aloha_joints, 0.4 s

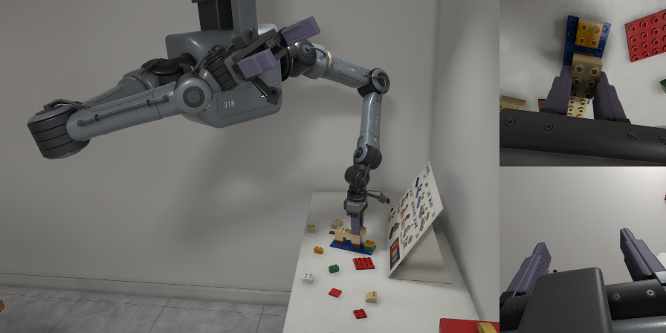R joints 69 68 -64 132 19 -60 85, 583 -264 808, 97 -3 23, 6 -93 -36, 94. L joints 29 69 -96 107 -28 -33 -50, 189 361 81, 0 -1 -100, 37 -93 1, 31. Torso joints 612. Base. Camera 1076 -701 848, -78 53 -34, 59 80 -10
[0.503, 1.202, -1.674, 1.859, -0.486, -0.571, -0.873, 0.33, 1.210, 1.183, -1.115, 2.295, 0.339, -1.050, 1.483, 1.00, 0.612, 0.000, 0.000, 0.000]

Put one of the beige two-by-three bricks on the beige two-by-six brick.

[0.501, 1.196, -1.673, 1.850, -0.485, -0.570, -0.875, 0.45, 1.211, 1.184, -1.113, 2.295, 0.336, -1.050, 1.486, 1.00, 0.611, 0.000, 0.000, 0.000]
